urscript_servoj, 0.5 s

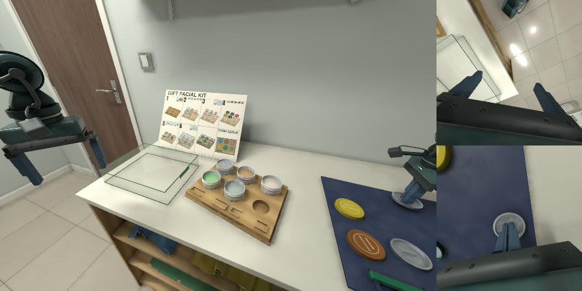R joints 88 75 -83 69 -92 94 -72, 448 -572 36, 1 0 -100, 92 -40 1, 1. L joints 143 65 -125 105 -67 99 -115, 399 350 174, 0 0 -100, -50 87 0, 110. Torso joints 248. Base. Camera 120 1 401, 87 1 -49, 1 -100 0
servoj([1.5376, 1.3049, -1.4529, 1.2101, -1.6076, 1.6390, -1.2596]) # right
rq_move(253) # right
servoj([2.4898, 1.1394, -2.1841, 1.8343, -1.1725, 1.7223, -2.0089]) # left
rq_move(0) # left
set_torso([0.248])
set_base([0.000, 0.000, 0.0000])

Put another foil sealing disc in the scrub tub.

servoj([1.6558, 1.2292, -1.4276, 1.3918, -1.5817, 1.7845, -1.2037]) # right
rq_move(255) # right
servoj([2.4904, 1.1398, -2.1876, 1.8360, -1.1734, 1.7192, -2.0090]) # left
set_torso([0.249])
